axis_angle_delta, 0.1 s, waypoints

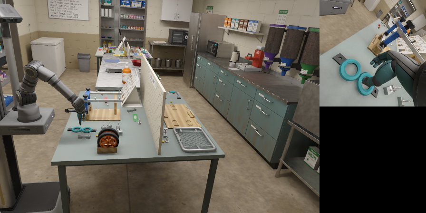R 405 -41 70, 0 0 -100, 11 99 0, 44, tips 13 11 104, 18 68 105, 3 68 105. Base. Camera 634 -1554 831, 19 90 -38, 98 -18 8

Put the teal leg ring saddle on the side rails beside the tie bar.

position: 0.0 -0.1 -0.3; rotation: -0.01 -0.52 -0.85 0.5; gripper: 4.4; thumb: 0.0 0.0 0.0; index: 0.0 0.0 0.0
base: 0.0 0.1 0.0
